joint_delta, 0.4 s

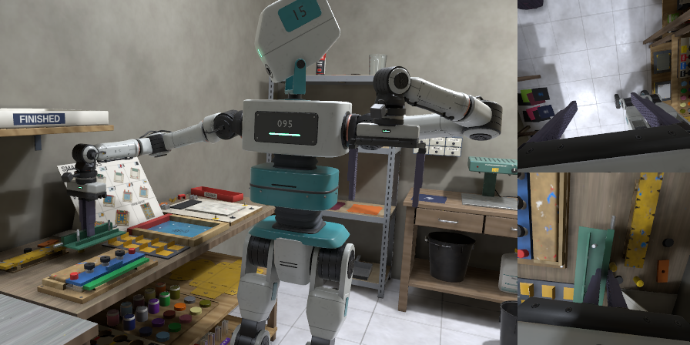R joints -9 73 10 85 -106 89 -6, 351 -600 851, 0 0 -100, -3 -100 0, 14. L joints 112 70 -91 114 -75 105 -134, 382 330 1078, 0 0 -100, 0 -100 0, 128. Torso joints 386. Base. Camera 1362 454 1275, -90 -40 -15, -41 91 3

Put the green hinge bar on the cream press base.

R485500518505502502500487 L501503501503500500500500 B452500503
